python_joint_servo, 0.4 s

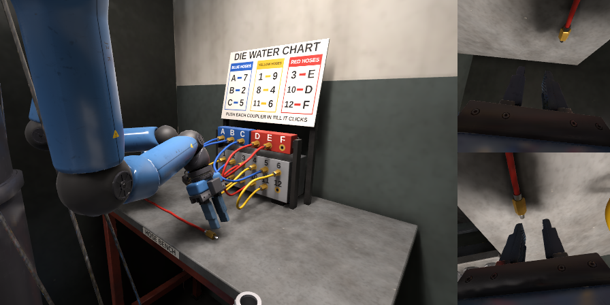R joints -48 -3 100 -24 -99 109, 362 -38 53, 25 -31 -92, 89 44 10, 30. L joints -8 -25 117 -49 -106 100, 247 355 111, -14 76 -64, -99 -17 1, 30. Torso joints 819. Base. Camera 110 -599 384, 43 87 -22, 90 -44 1
right.servo_j([-0.831, -0.061, 1.743, -0.414, -1.732, 1.903])
right.gripper.move(0.030)
left.servo_j([-0.148, -0.434, 2.041, -0.862, -1.848, 1.742])
left.gripper.move(0.030)
torso.move(0.819)
base.move(0.000, 0.000, 0.000)

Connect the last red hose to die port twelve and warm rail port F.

right.servo_j([-0.895, 0.018, 1.649, -0.392, -1.869, 2.024])
left.servo_j([-0.013, -0.485, 1.954, -0.745, -1.751, 1.911])
